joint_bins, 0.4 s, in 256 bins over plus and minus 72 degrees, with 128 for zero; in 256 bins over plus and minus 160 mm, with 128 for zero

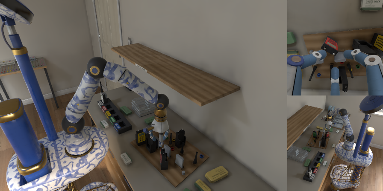R joints 19 24 -17 103 8 54 -103, 437 -243 208, 0 0 -100, 46 89 0, 42, tips 0 -29 146, 25 14 146, -25 14 146. Torso joints 527. Base. Camera 14 -806 915, 43 74 -51, 86 -52 -2

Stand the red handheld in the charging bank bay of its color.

134 138 129 122 131 125 125 75 128 128 128 128 128 128 128 128 128 128 128 128 128
